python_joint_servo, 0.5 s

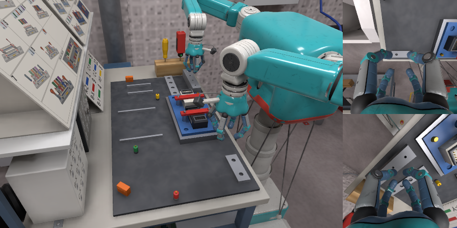R joints 86 72 -76 140 -84 80 -98, 306 -224 121, 1 2 -100, 100 5 2, 21, tips 0 -17 123, 17 0 124, 0 17 123, -17 0 123. L joints 98 85 -82 122 -70 87 11, 370 309 200, 0 -1 -100, 71 -71 0, 45, tips 0 29 123, 29 0 123, 0 -29 123, -29 0 123. Torso joints 458. Base. Camera 625 780 636, -17 -79 -60, -98 21 1
right.servo_j([1.502, 1.263, -1.326, 2.436, -1.460, 1.405, -1.706])
right.gripper.move(0.021)
right.move_thumb(0.000, -0.017, 0.123)
right.move_index(0.017, 0.000, 0.124)
right.move_middle(0.000, 0.017, 0.123)
right.move_ring(-0.017, 0.000, 0.123)
left.servo_j([1.711, 1.491, -1.425, 2.137, -1.220, 1.510, 0.197])
left.gripper.move(0.045)
left.move_thumb(0.000, 0.029, 0.123)
left.move_index(0.029, 0.000, 0.123)
left.move_middle(0.000, -0.029, 0.123)
left.move_ring(-0.029, 0.000, 0.123)
torso.move(0.458)
base.move(0.000, 0.000, 0.000)

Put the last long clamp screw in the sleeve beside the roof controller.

right.servo_j([1.410, 1.659, -1.365, 2.442, -1.428, 1.351, -1.836])
right.move_index(0.017, 0.000, 0.123)
right.move_ring(-0.018, 0.000, 0.123)
left.servo_j([1.713, 1.491, -1.424, 2.135, -1.219, 1.513, 0.196])
left.gripper.move(0.044)
left.move_thumb(0.000, 0.030, 0.123)
left.move_middle(0.000, -0.029, 0.124)
torso.move(0.457)
